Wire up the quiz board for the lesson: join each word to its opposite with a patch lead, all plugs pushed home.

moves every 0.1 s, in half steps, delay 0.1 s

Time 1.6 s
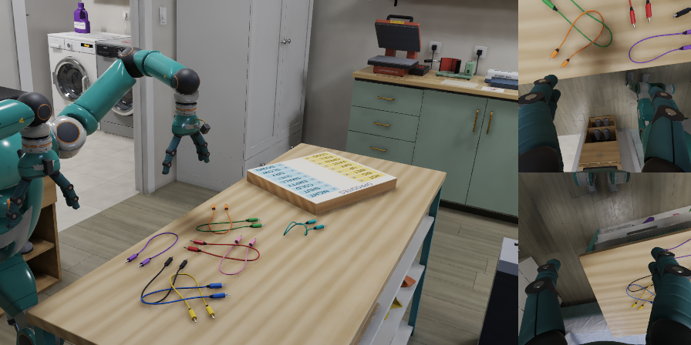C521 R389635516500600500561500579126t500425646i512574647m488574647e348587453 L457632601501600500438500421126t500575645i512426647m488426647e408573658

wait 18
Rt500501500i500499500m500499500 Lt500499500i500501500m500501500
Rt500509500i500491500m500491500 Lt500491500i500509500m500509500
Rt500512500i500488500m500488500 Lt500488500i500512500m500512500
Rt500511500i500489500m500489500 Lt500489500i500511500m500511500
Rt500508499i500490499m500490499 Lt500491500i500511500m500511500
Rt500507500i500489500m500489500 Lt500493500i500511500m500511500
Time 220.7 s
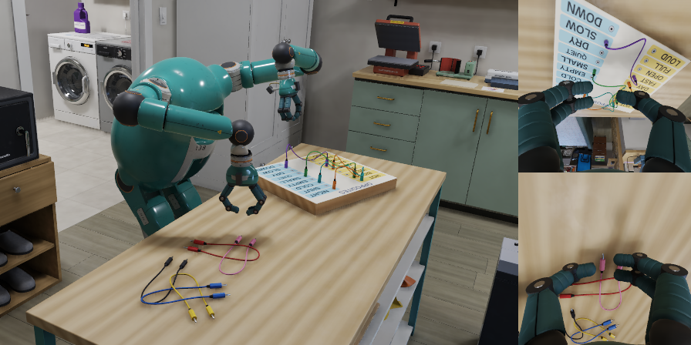C521 R500663584508600498598492480022t500480630i512519631m488519630e421592588 L538622699523596487548500588029t500524630i512477631m488478631e555582773

R492530473500510498500 L500502500
R496526487
R499516494498502500500
R500508498
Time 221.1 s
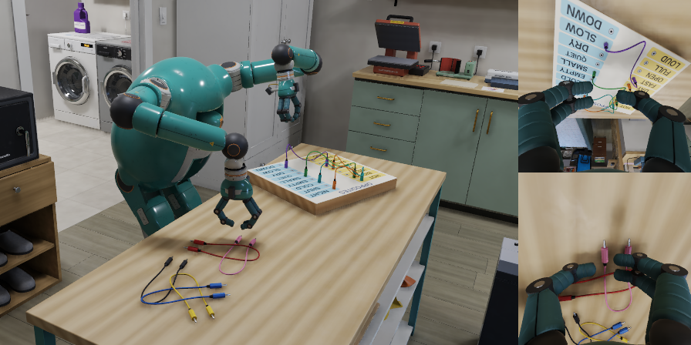C521 R497669577509600498596491472022t500480630i512519631m488519630e420594588 L537623700523597487548500588029t500524630i512477631m488478631e555583773

R500502500500500500500
hold
hold
hold
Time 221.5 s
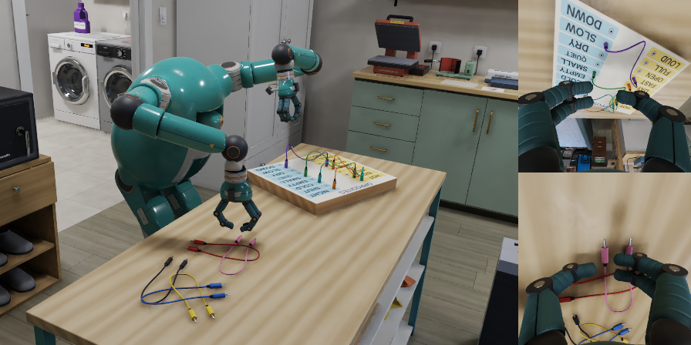C521 R497670577508600498596491472022t500480630i512519631m488519630e420594588 L537623700523597487548500587029t500524630i512477631m488478631e555583773

hold
hold
hold
R502500500
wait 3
R502516500500502500500
R506532499500504500500
R504536497500504500500
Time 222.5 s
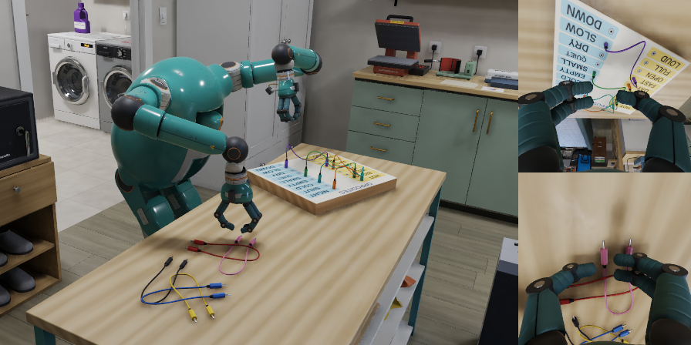C521 R498671577508600498595491471022t500480630i512519631m488519630e420594588 L537622700523597487548500587029t500524630i512477631m488478631e555583773

R503528496
R502520498
R500516500
R500516500
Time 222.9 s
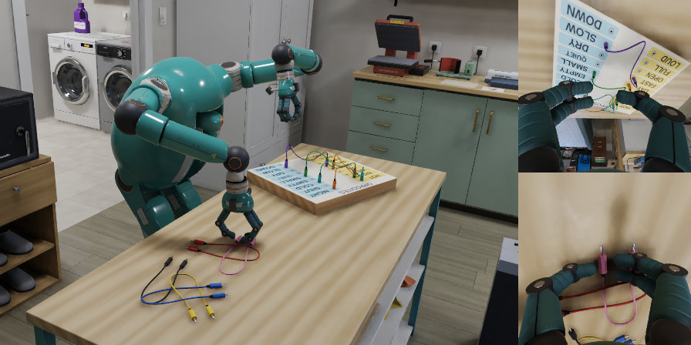C521 R499678577508600497595491470022t500480630i512519631m488519630e422597587 L537623700523597487548500587029t500524630i512477631m488478631e555583773

R500514500
R500508500
Rm500500501
hold
